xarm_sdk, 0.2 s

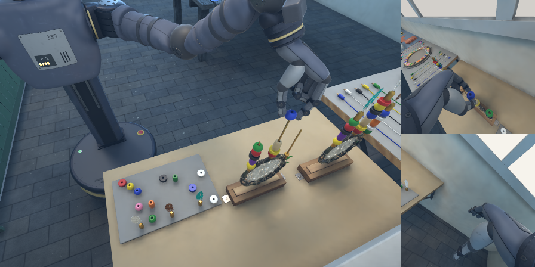R 541 -221 1034, 0 0 -100, 100 0 0, 96, tips 15 -12 123, 21 106 124, 4 106 125, -13 107 122, -28 104 102. L 712 475 1067, 24 -26 -94, -54 -84 9, 9, tips 15 -29 124, 15 -62 125, 7 -43 67, -10 -42 60, -22 -41 54. Base. Camera 907 179 1362, -57 27 -77, 41 91 2
right.set_servo_cartesian([540.6, -220.6, 1034.1, -180.0, 0.0, 90.0])
right.set_gripper_position(850)
right.move_thumb(14.9, -12.1, 123.1)
right.move_index(21.1, 105.7, 124.2)
right.move_middle(3.9, 106.3, 125.3)
right.move_ring(-12.5, 106.7, 121.6)
right.move_little(-28.2, 104.4, 102.2)
left.set_servo_cartesian([712.0, 475.1, 1067.4, 174.3, -19.6, -31.0])
left.set_gripper_position(81)
left.move_thumb(15.4, -28.8, 123.9)
left.move_index(15.3, -62.4, 125.4)
left.move_middle(6.8, -43.5, 67.1)
left.move_ring(-10.0, -42.0, 59.6)
left.move_little(-21.7, -40.5, 54.2)
base.move(0.0, 0.0, 0.0)

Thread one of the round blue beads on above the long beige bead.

right.set_servo_cartesian([539.9, -219.9, 1034.7, -180.0, 0.0, 90.0])
right.move_thumb(14.9, -12.0, 123.1)
left.set_servo_cartesian([713.7, 476.6, 1061.3, 174.5, -19.7, -31.0])
left.set_gripper_position(0)
left.move_thumb(16.2, -32.9, 123.1)
left.move_index(15.9, -58.0, 124.4)
left.move_middle(6.8, -43.8, 67.0)
left.move_ring(-10.0, -41.6, 60.1)
left.move_little(-21.5, -40.5, 54.3)
base.move(-0.1, 0.0, 0.0)
